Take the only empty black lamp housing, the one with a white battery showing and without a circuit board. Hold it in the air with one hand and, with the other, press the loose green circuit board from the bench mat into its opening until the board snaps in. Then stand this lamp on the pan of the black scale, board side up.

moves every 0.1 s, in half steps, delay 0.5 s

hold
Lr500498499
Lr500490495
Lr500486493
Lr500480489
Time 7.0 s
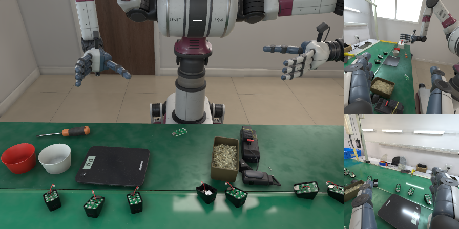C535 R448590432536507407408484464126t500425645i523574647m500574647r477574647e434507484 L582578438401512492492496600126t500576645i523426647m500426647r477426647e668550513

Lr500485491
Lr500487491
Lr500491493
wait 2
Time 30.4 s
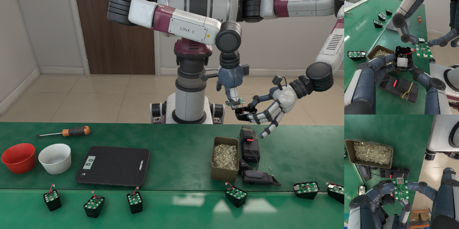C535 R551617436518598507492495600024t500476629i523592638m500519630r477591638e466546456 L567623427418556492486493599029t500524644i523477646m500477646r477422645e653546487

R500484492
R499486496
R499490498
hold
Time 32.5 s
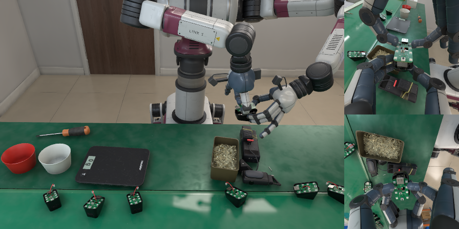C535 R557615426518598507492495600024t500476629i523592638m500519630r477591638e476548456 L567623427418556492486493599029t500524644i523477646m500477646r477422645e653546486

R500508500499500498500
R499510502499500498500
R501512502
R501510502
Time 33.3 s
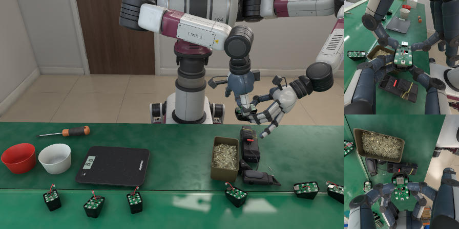C535 R558617426520598506492496600024t500476629i523592638m500519630r477591638e475549456 L567623427418556492486493599029t500524644i523477646m500477646r477422645e653546486

hold
Rt500502499m500497499
Rt500501500m500499500
Rt500498500m500502500
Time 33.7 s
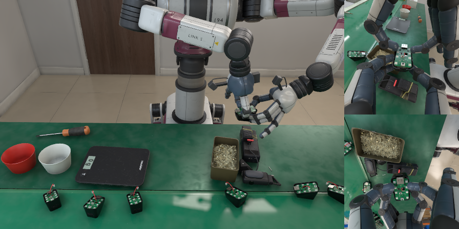C535 R558619426520598506492496600024t500476629i523592638m500519630r477591638e475550456 L567623427418556492486493599029t500524644i523477646m500477646r477422645e653546486

Rt500497500m500503500 Lt500480493
Rt500495501m500505500
Rt500491500i500503498m500509500r500503498
Rt500485506i500506495m500514506r500507495
Rt500483507m500512506
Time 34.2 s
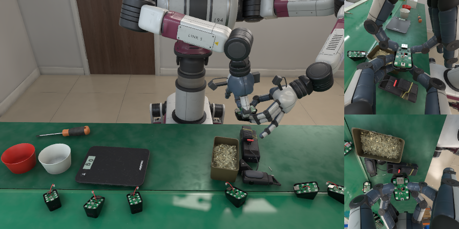C535 R558619426520598506492496600025t500476629i523592638m500519630r477591638e475550456 L567623427418556492486493599029t500524644i523477646m500477646r477422645e653546486

Rt500491504
Rt500499501i500504496r500504497
Rt500503499i500503497r500504497
Ri500505496m500501500r500504496
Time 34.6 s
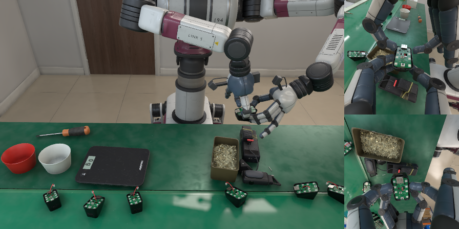C535 R558619426520598506492496600041t500469630i523594636m500528631r477594636e475550456 L567623427418556492486493599029t500524644i523477646m500477646r477422645e653546486

R500496500t500501500r500504496
R498494499i500505496
R498490499i500504497r500504496
R497484497i500504496
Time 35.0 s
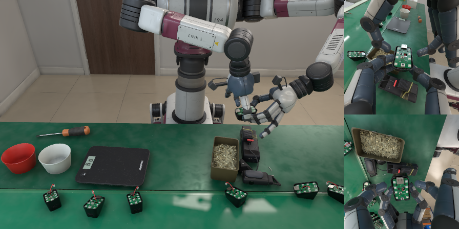C535 R558619426520598506492496600056t500461634i523594636m500535636r477598633e475550456 L567623427418556492486493599029t500524644i523477646m500477646r477422645e653546486

R498484491501500498500i500504496
R503492484501500496500
R509500478502500494500r500506494
R512502472500500492500
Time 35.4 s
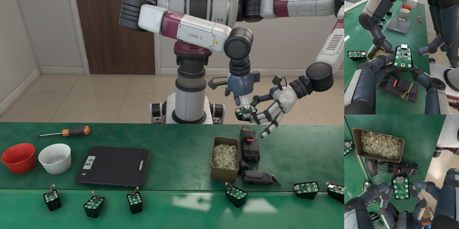C535 R558617426520598506492496600056t500462634i523599633m500536636r477598633e474549456 L567623427418556492486493599029t500524644i523477646m500477646r477422645e653546486

R512500472500498492500
R510500472502498492500r500504496
R510502474502500494500
R508502479499500496500
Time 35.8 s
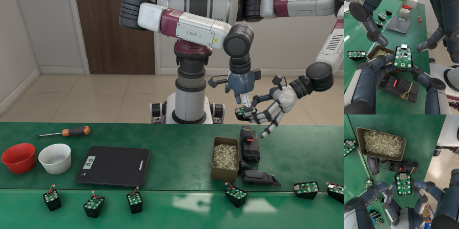C535 R558615423522597507492495600056t500462634i523602629m500536636r477598633e475550456 L567623427418556492486493599029t500524644i523477646m500477646r477422645e653546486

R505502489499500496500
hold
R501500498r500504496
hold
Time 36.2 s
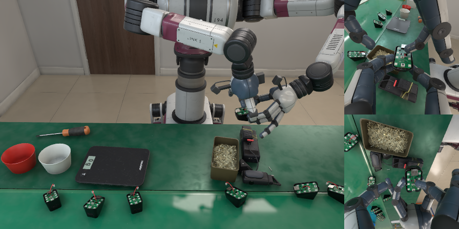C535 R560615418527596508490494599056t500462634i523602629m500536636r477599632e477552456 L567623427418556492486493599029t500524644i523477646m500477646r477422645e653546486

hold
R499504504
R500506508r500504496
R502510509
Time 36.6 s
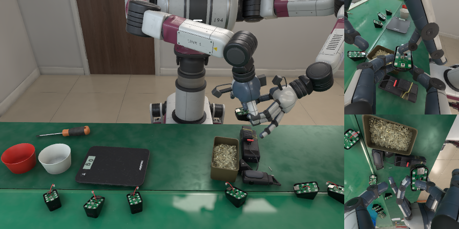C535 R561616416529595508490494599056t500462634i523602629m500536636r477598633e479554456 L567623427418556492486493599029t500524644i523477646m500477646r477422645e653546486

R503514505
R503516503e503516497
R504516501r500504496
R504514501
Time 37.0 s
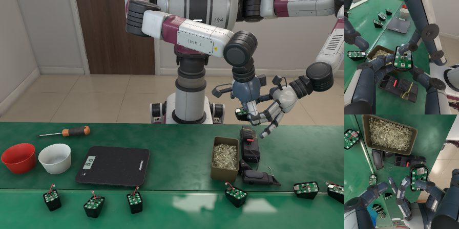C535 R562616416529595508490495599056t500462634i523602629m500536636r477598633e479554456 L567623427418556492486493599029t500524644i523477646m500477646r477422645e653546486

R504512501
hold
R502510501m500502503r500504496
hold
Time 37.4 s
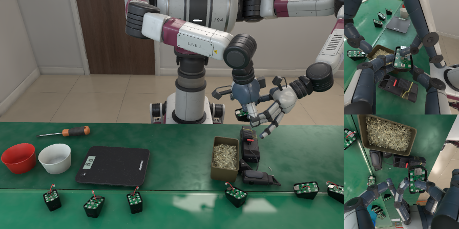C535 R562618417529595508490494599055t500462634i523602629m500535635r477598633e478555455 L568624427418556492485493599029t500524644i523477646m500477646r477422645e653547486

Rm500502504
Rm500503504
R500500500m500503504r500504496
R500492500m500503504
R498486499m500503504
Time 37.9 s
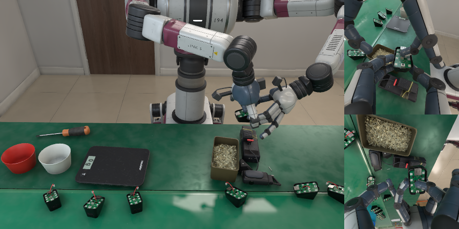C535 R562619417529595509490494599055t500462634i523602629m500535634r477598633e479556455 L568624427418557492485493599029t500524644i523477646m500477646r477422645e653547486

R498484499
Rm500503502r500504497
R500496500m500501500
Rm500498498
Rm500498497r500504496
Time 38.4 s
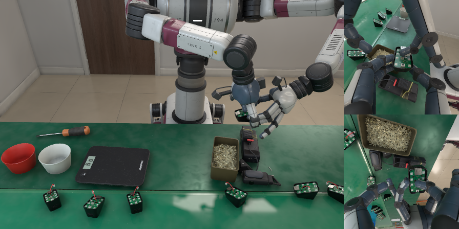C535 R562618417529595509490494599055t500462634i523602629m500535636r477597634e478556455 L567624427418557492486493599029t500524644i523477646m500477646r477422645e653546486

hold
R499496498r500504497
R496492499r500502498
R488484499r500504497
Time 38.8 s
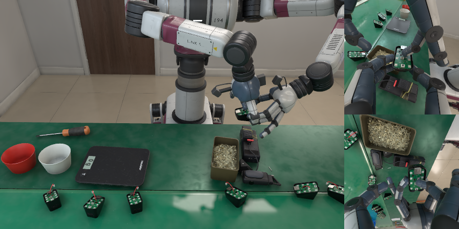C535 R561616417529595508490494599058t500462635i523602629m500538639r477598633e478554455 L567623427418556492486493599029t500524644i523477646m500477646r477422645e653546486

R474478496
R445474494r500501499
R424474496e428488497
R442484498r500501499e448494499 Le490484493
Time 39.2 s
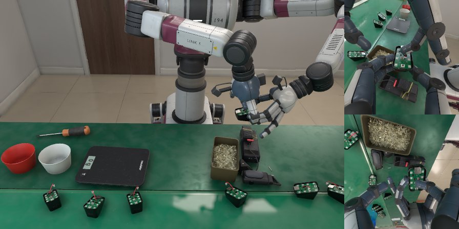C535 R561615417529595508490495599056t500462634i523602629m500536636r477601631e478554455 L567623427418556492486493599029t500524644i523477646m500477646r477422645e653546486

Le475462484
Le466454480
Le463454479
Le459456477
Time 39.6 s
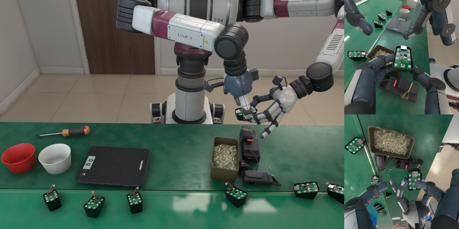C535 R553611416529595508490495599056t500462634i523602629m500536636r477601630e472551455 L567623427418556492486493599029t500524644i523477646m500477646r477422645e653546486

Le455456476
Re500500500 L500500500e447456476
R476498503499500502500 Le454466480
R427492508
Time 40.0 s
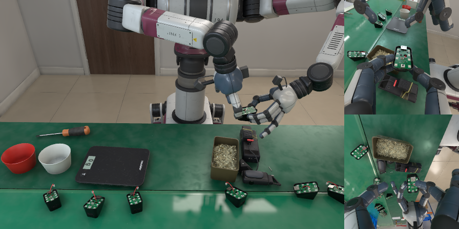C535 R548609416529595508490495599056t500462634i523602629m500536636r477601631e465550455 L567623427418556492486493599029t500524644i523477646m500477646r477422645e647538483

R389490517497500503500 L490500499501498498500
R374490523495500509500e388478527 L476502497501494496500
R373490527492502512500e392478535 L452504494504488495500
R374492530492502512500e396478542 L422508489504482493500
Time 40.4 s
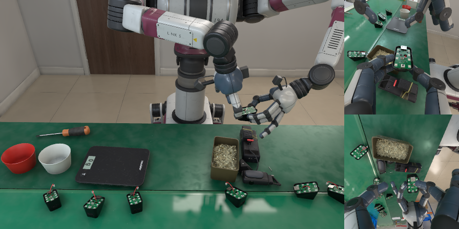C535 R548609416529595508490495599056t500462634i523602629m500536636r477601631e465550455 L567623427418556492486493599029t500524644i523477646m500477646r477422645e639531479

R373494529492500512500e402478548 L400510487505476491500
R373492529492500514500e407482554 L387510486505470489500
R374492532493500517500e412488558 L386510485503468488500
R374492530493502517500e415494562 L384510484503468490500
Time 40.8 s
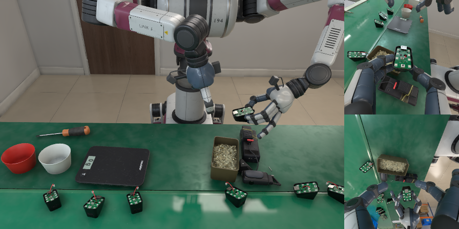C535 R521607420524597503491499600056t500462634i523602629m500536636r477601631e440545460 L562624426419558489481492598029t500524644i523477646m500477646r477422645e634528476

R373494529492502514500e417498569 L384510484503468490500e483596458
R373492527492500514500e422502575 L384508484501468490500e460596453
R373492529491500516500e427506579 L382506482500466492500e431584452
R373492529491502516500e432514582 L383508480500464494500e405568455
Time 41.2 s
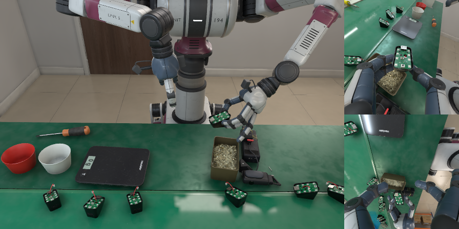C535 R498606425516599497491505600056t500462634i523602629m500536636r477601631e424542468 L542626423426564478464491593029t500524644i523477646m500477646r477422645e628530471

R374492530491502516500e437518586 L382508482497466495500e384550462
R373494529491502516500e443522587 L382508484497466497500
R373494529492502514500e448530591 L380510481497466497500
R373492529492500514500e454538593 L380510481497466497500
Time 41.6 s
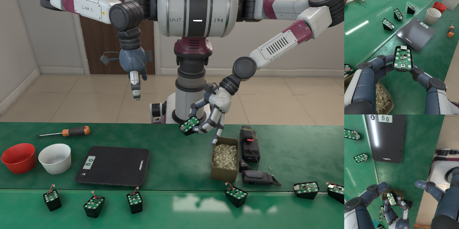C535 R471604431507599490491511599056t500462634i523602629m500536636r477601631e406542483 L518629419438570464444492582029t500524644i523477646m500477646r477422645e621545462

R373492529491500516500 L386514483497468497500
R373494529491502516500 L396522484496472499500e373548521
R381494528492502514500 L418540488498480499500e398558526
R395494525492502512500 L450564494498488501500
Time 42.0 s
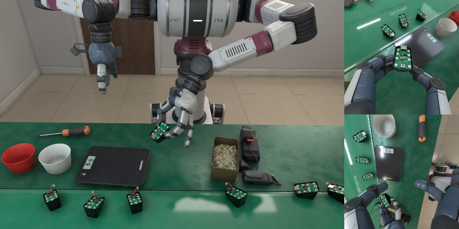C535 R440603438495598481491518598056t500462634i523602629m500536636r477601631e389547506 L490631414454573449423495564029t500524644i523477646m500477646r477422645e590558453

R420494518495502511500 L476576495498494501500
R451498511498502508500 L491570495e483564514
R476498505 L499554496e499562510
L502536499e504548507
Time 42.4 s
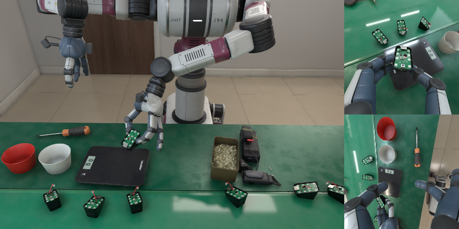C535 R417601443487596476489523597056t500462634i523602629m500536636r477601631e383554521 L471635411465573442413497549029t500524644i523477646m500477646r477422645e568564455

R498498499499500502500 L501522498e502532507
L500516500e503524505
L500510500e503518503
L501504498
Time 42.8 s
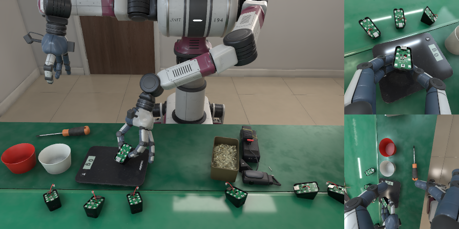C535 R402601446482594472489526596056t500462634i523602629m500536636r477601631e380561533 L466650410467573440411497545029t500524644i523477646m500477646r477422645e558577459

R500500500
hold
hold
Lt500489497i500509498m500509498
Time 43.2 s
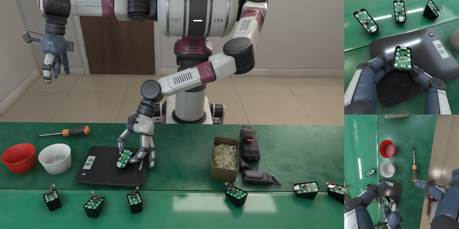C535 R402600446481594472489526596056t500462634i523602629m500536636r477601631e380562533 L466655410467573440411497545029t500524644i523477646m500477646r477422645e558585460

Lt500499500i500501500m500501500
Lt500501500i500499500m500499500
Lt500502500i500498500m500498500
L500502500t500503500i500497500m500497500
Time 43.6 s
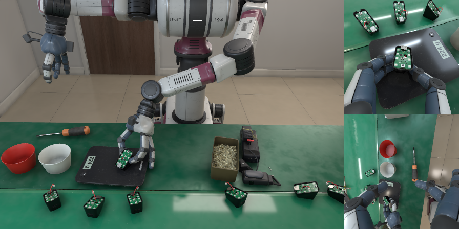C535 R402600446481594472489526596056t500462634i523602629m500536636r477601631e380562533 L466655410467572440411497545029t500524644i523477646m500477646r477422645e559586460

Lt500507500i500493500m500493500r500494497
Lt500515500i500487500m500484500r500487493
Lt500512500m500482500r500486492
Lm500483500r500487492
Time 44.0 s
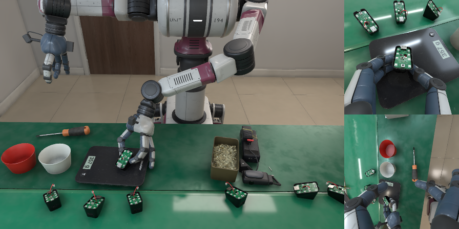C535 R402600446481594472489526596056t500462634i523602629m500536636r477601631e380562533 L466655410467572440411497545032t500526645i523475646m500476646r477422645e559586460

Lt500504500m500488500r500489492
Lm500492500r500491494
Lr500493495
Lm500498500r500496496
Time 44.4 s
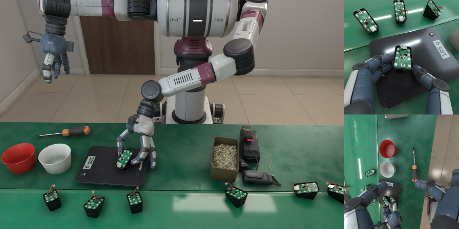C535 R402600446481594472489526596056t500462634i523602629m500536636r477601631e380562533 L466655410467573440411497545055t500537645i523465646m500464646r477412640e558586460

Lm500500501
L501498502m500502501r500499499
L505494506m500503501
L507484512m500504500r500497498
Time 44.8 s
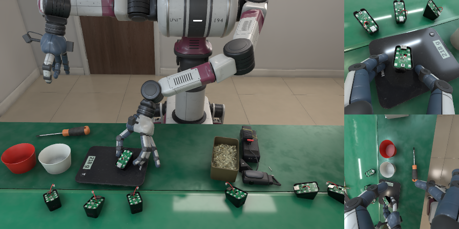C535 R402600446481594472489526596056t500462634i523602629m500536636r477601631e380562533 L466655410467573439411498545068t500540645i523462646m500455646r477400632e558586460

L513472520m500505500r500496497
L516454530r500498498
L522434540m500503500
L524416545r500499499
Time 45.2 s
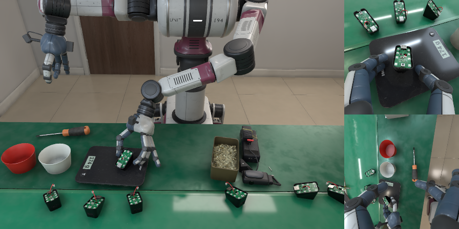C535 R402600446481594472489526596056t500462634i523602629m500536636r477601631e380562533 L466654411467573440411498545067t500540645i523462646m500456647r477400632e559586460

L528404548
L525410543e529450488
L516434532
L508462517
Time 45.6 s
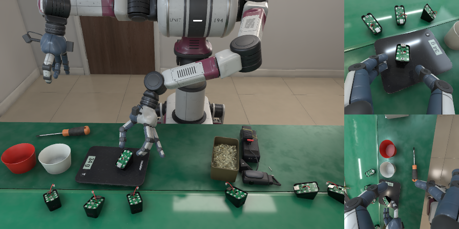C535 R402600446481594472489526596056t500462634i523602629m500536636r477601631e380562533 L469647416467572439411497545063t500540645i523462646m500460647r477398630e563582458

L502486507
L502496501
hold
L500500500
